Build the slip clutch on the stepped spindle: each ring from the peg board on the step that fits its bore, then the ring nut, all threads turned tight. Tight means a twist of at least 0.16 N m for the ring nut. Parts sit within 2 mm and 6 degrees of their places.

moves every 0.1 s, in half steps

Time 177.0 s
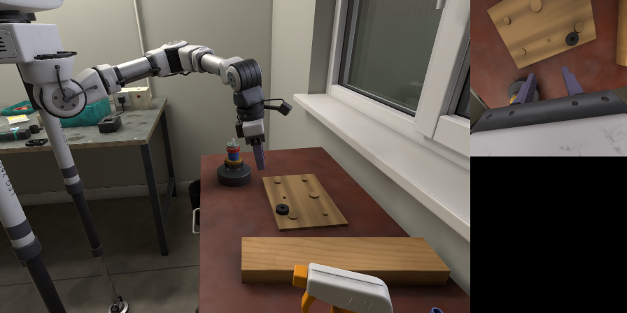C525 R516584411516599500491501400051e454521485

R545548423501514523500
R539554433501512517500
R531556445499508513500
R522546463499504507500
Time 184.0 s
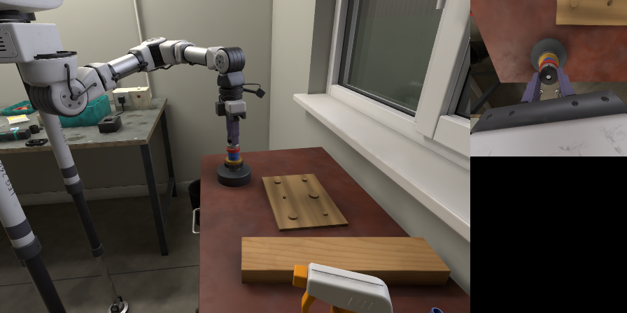C525 R496579443500600500522500402033e432518507

R501504499500604500500
R500504497500606500500
R500504497500606500500
R500504497500606500500
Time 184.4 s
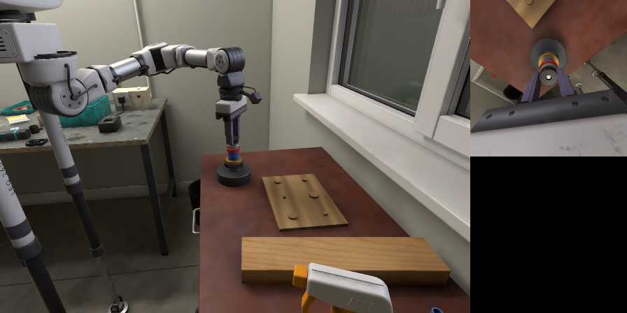C525 R496579443500600500447500415033e432522507

R500504497500606500500
R500504497500606500500
R497504497500606500500
R497504497500606500500
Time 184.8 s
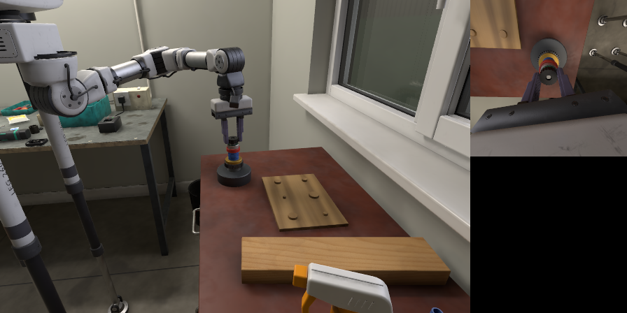C525 R496579443501600500403501476033e433525507

R497504497499606501500
R497504497499606501500e501522501
R497504497500606500500
R496504499501608501500
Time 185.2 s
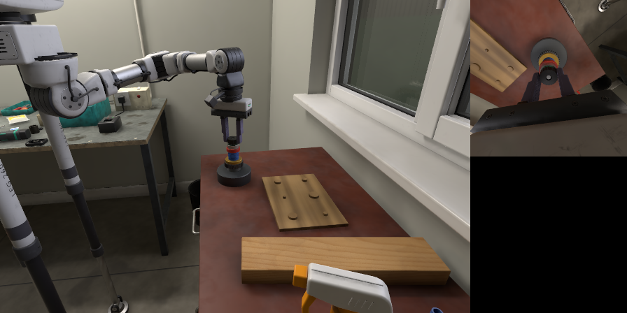C525 R496579443501600500414501551033e433529508

R496504499501608501500
R496504499500606503500
R497504500500606503500
R497504500499606501500
